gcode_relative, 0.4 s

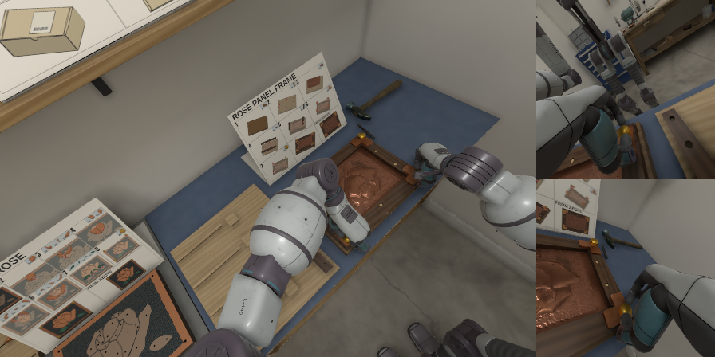R 524 -223 847, 5 -2 -100, 76 -65 5, 10, tips 24 36 133, 26 77 134, 9 56 78. L 483 105 846, -4 -3 -100, 96 28 -5, 10, tips 25 -36 132, 27 -77 135, 9 -56 79. Base. Camera 341 328 1607, 52 -16 -84, -52 -84 -16

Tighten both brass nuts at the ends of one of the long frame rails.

T1 G91 G1 X-1.3 Y0.3 Z0.6 A0.2 B0.1 C-15.0 S10.4
T1 M100 (thumb) -1.2 -6.7 2.0
T1 M100 (index) -0.4 5.7 1.5
T2 G91 G1 X-0.4 Y-0.2 Z0.5 A-0.1 B0.1 C-15.2 S10.1
T2 M100 (thumb) 0.7 5.2 0.7
T2 M100 (index) -0.9 -4.9 2.0
